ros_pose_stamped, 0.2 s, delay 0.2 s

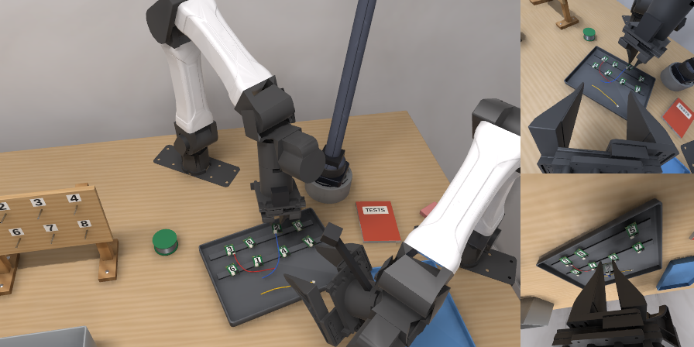R 178 -51 63, 24 18 -95, -54 84 2, 17. L 298 52 135, -27 -78 -56, -94 33 -1, 75. Camera 732 169 795, -64 -29 -71, -41 91 0
right_pose: {position: {x: 0.1785, y: -0.0506, z: 0.0632}, orientation: {x: -0.275, y: 0.949, z: 0.054, w: 0.144}}
right_gripper: {position: 0.0168}
left_pose: {position: {x: 0.2977, y: 0.0523, z: 0.1352}, orientation: {x: 0.507, y: -0.722, z: 0.275, w: 0.381}}
left_gripper: {position: 0.0747}

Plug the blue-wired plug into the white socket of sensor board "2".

right_pose: {position: {x: 0.1619, y: -0.0606, z: 0.0265}, orientation: {x: -0.254, y: 0.958, z: 0.037, w: 0.126}}
right_gripper: {position: 0.0068}
left_pose: {position: {x: 0.2977, y: 0.0523, z: 0.1351}, orientation: {x: 0.508, y: -0.722, z: 0.275, w: 0.381}}
